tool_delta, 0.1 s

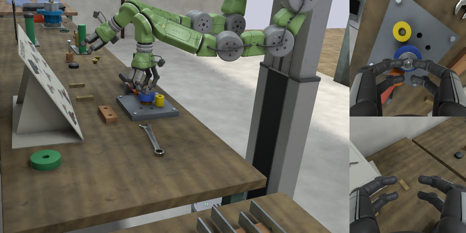R -333 364 1505, -72 67 18, 24 0 97, 39, tips 19 -27 130, 18 28 130, -18 27 130, -18 -28 130. L -89 465 1315, 0 100 0, -60 0 -80, 15, tips 18 15 131, 18 -15 131, -18 -13 131, -18 14 131. Base. Camera 1424, 3 39 92, 100 -7 0

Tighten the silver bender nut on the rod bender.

R500500500500500500500i500500500m500501500r500500500 L500500501500500500503t500501500i500498500m500505500r500495500 B500500500
